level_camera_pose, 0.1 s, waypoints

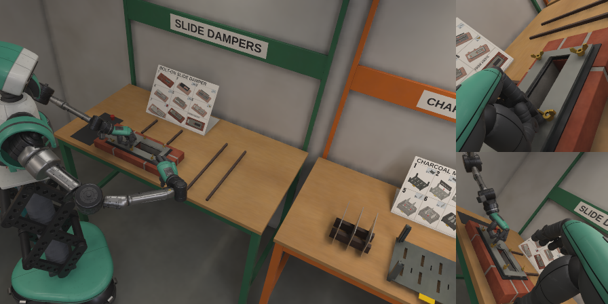R -207 1157 1165, -31 76 57, -35 -65 67, 96, tips 15 -8 124, 21 102 125, 4 103 125, -13 103 121, -27 98 105. L -406 1325 1526, 33 94 1, -90 32 -29, 0, tips 21 -44 80, 18 -41 122, 6 -44 74, -10 -40 66, -22 -39 60. Base. Camera 1397, 5 66 75, 100 -8 0
R448789541469576557465435567096t500500500i500500500m500500500r500500500l500500500 L399831631533594501410532471000t500500500i500500500m500500500r500500500l500500500 B500500500

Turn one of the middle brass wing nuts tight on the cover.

R449789541469576557465435568096m500501500r500501501l499503498 L401831631534594500410532471000t500499500i499497501l500500501 B500501500
